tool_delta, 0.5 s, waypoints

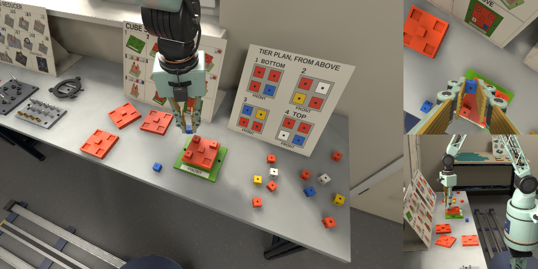R -64 510 407, 0 100 2, 100 0 1, 21. Camera 619, -3 81 59, 100 4 0

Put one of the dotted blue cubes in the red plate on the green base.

R416548498500498538490
